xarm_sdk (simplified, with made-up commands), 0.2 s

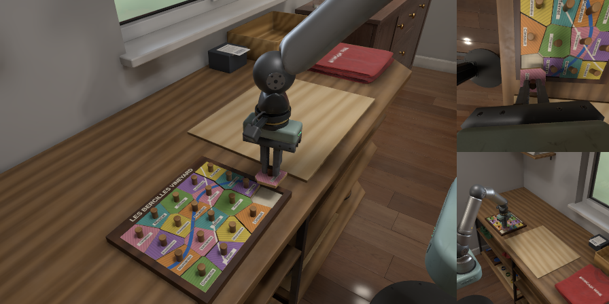R 469 221 78, 0 0 -100, 98 19 0, 14. Camera 175 723 555, 51 -62 -60, -79 -61 -4
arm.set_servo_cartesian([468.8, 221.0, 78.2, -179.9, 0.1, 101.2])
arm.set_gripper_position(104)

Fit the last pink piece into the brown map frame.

arm.set_servo_cartesian([464.2, 242.5, 67.2, -179.9, 0.1, 102.7])
arm.set_gripper_position(0)
